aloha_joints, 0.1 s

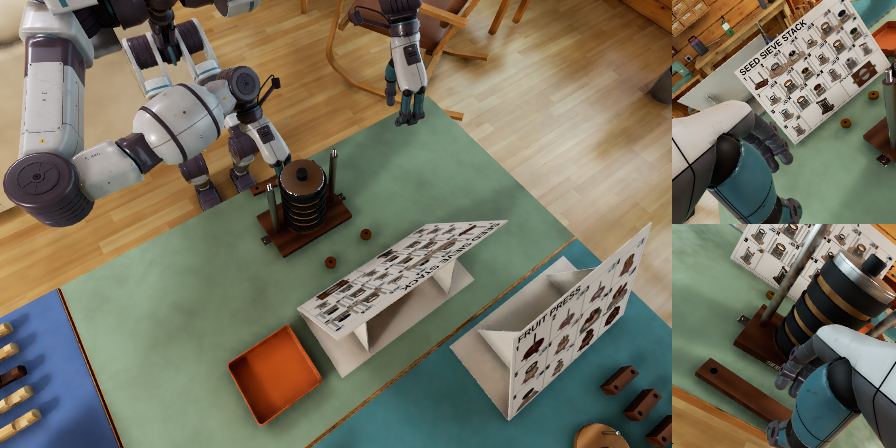R joints 119 24 -94 132 45 -99 104, 550 84 47, 0 0 -100, 100 4 0, 40, tips 21 28 153, 33 88 155, 9 89 154. L joints 143 81 -92 124 78 -71 39, 652 375 235, 0 0 -100, -100 10 0, 44, tips 21 -25 153, 34 -90 155, 9 -90 154. Torso joints 292. Base. Camera 1147 -133 937, -37 27 -89, 51 86 5
[2.491, 1.418, -1.611, 2.156, 1.358, -1.247, 0.684, 0.37, 0.021, -0.025, 0.153, 0.034, -0.090, 0.155, 0.009, -0.090, 0.154, 2.073, 0.415, -1.646, 2.312, 0.783, -1.729, 1.816, 0.34, 0.021, 0.028, 0.153, 0.033, 0.088, 0.155, 0.009, 0.089, 0.154, 0.292, 0.000, 0.000, 0.000]

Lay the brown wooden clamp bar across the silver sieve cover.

[2.490, 1.418, -1.611, 2.155, 1.358, -1.247, 0.683, 0.38, 0.021, -0.025, 0.153, 0.034, -0.090, 0.155, 0.009, -0.090, 0.154, 2.054, 0.399, -1.654, 2.294, 0.769, -1.754, 1.852, 0.34, 0.021, 0.028, 0.154, 0.033, 0.087, 0.155, 0.009, 0.089, 0.154, 0.292, 0.000, 0.000, 0.000]
